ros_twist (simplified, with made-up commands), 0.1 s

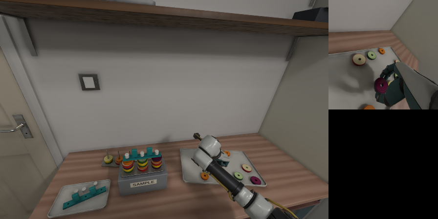R 381 -561 48, 0 1 -100, -5 -100 -1, 41, tips 15 18 124, 24 74 125, 6 74 125, -10 41 64, -22 40 58. Base. Camera 109 -54 622, 76 -48 -44, -52 -86 4

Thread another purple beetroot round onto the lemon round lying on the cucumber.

twist: {linear: {x: 0.151, y: 0.128, z: 0.106}, angular: {x: 0.00, y: 0.00, z: 0.63}}
gripper: {position: 0.026}
thumb: {thumb_x: 0.000, thumb_y: 0.000, thumb_z: 0.000}
index: {index_x: -0.002, index_y: -0.013, index_z: -0.003}
middle: {middle_x: 0.000, middle_y: 0.000, middle_z: 0.000}
ring: {ring_x: 0.000, ring_y: 0.000, ring_z: -0.017}
little: {little_x: 0.000, little_y: 0.000, little_z: 0.000}
cmd_vel: {linear: {x: 0.000, y: 0.000}, angular: {z: 0.00}}
